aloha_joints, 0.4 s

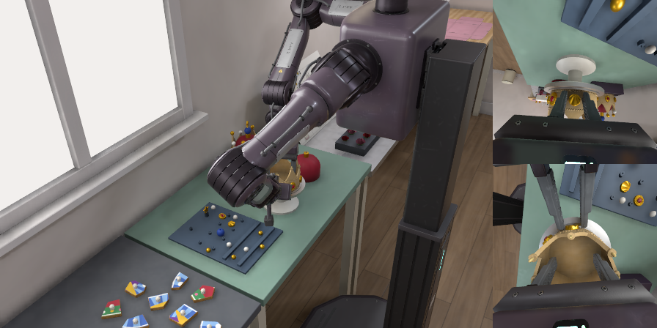R joints 94 0 -129 100 -51 -3 -104, 351 7 119, 0 -1 -100, 93 38 -1, 70. L joints 37 65 -99 115 2 0 37, 324 78 108, 29 -75 -59, 93 36 0, 29. Torso joints 858. Base. Camera -296 1084 966, 49 -68 -54, -83 -56 -5
[0.642, 1.141, -1.732, 1.999, 0.027, -0.006, 0.646, 0.27, 1.638, 0.005, -2.258, 1.753, -0.890, -0.048, -1.819, 0.64, 0.858, 0.000, 0.000, 0.000]

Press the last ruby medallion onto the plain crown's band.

[0.649, 1.176, -1.738, 2.009, 0.023, 0.002, 0.582, 0.27, 1.638, 0.004, -2.257, 1.753, -0.891, -0.048, -1.818, 0.64, 0.858, 0.000, 0.000, 0.000]
